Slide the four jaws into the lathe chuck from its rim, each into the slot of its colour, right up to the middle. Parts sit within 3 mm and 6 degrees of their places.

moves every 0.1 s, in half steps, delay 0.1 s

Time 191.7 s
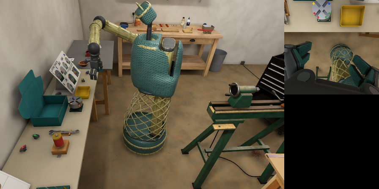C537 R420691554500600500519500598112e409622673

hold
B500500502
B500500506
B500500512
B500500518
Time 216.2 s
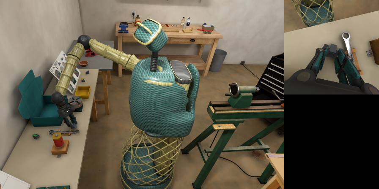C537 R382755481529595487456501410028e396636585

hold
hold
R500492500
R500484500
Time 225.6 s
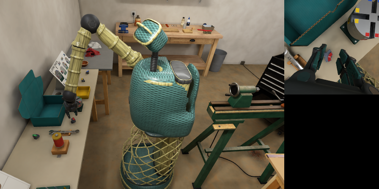C537 R379745497483596522579500562041e424586532

R502534500
R500524500
R500514500e491512496
R502508500e494508501
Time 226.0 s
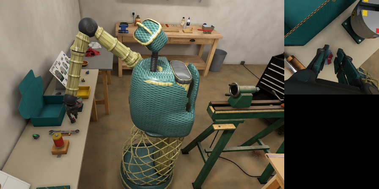C537 R379752497483596522579500562027e422589527

Re498504500
R500500500
R500498498500500500473
R500500500
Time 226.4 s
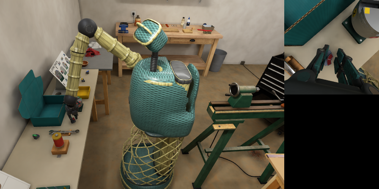C537 R379753497483596522579500562027e421590527

hold
hold
R500500500
R500494500
R500486500
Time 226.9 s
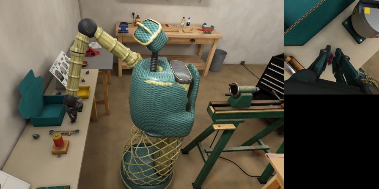C537 R379753497483596521579500562016e421590527

R500472500
R500464500
R500464498
R500470500
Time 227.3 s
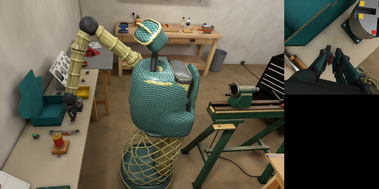C537 R379748497483596521579500562016e423587530

R502484500
Re498500510
R500498498
hold
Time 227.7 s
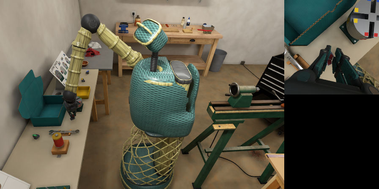C537 R379744497483596522579500562016e425585532

hold
hold
R501496504500492500500
R502492511500478500500
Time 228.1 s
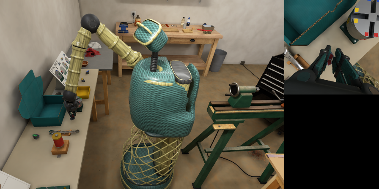C537 R379744497483596521578500562016e425585533

R506486520500460500500
R508480529500444500500e515478551
R511476533500432500500e514476573
R512476538500426498500e515478584
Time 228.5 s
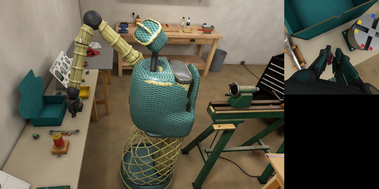C537 R380741502476596515553500585016e427581539

R512476538500424498500e517482594
R512476536500424500500e516490608
R510474535498422500500e515496619
R512476538499422498500e513506628
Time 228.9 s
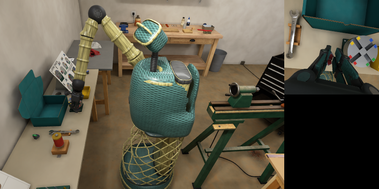C537 R383736510472596500498500600016e430578559

R510478535500428498500e512518632
R509480533500434500500e512530634
R507482530500436500500e513542637
R507484530500440500500e512554634
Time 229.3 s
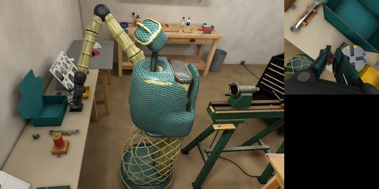C537 R385731517477596486447500585016e433581587

R505488524500452500500
R503494515500468500500
R501496504500484498500
R500496500500494500500
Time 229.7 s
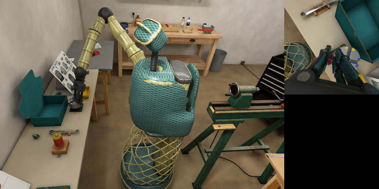C537 R385729522483596479424500565016e435590610

R500498500500498500500
hold
hold
hold
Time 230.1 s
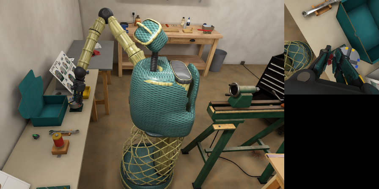C537 R385729522483596479423501564016e435591612

hold
hold
R500500500500498500500
R500508500
R498518500
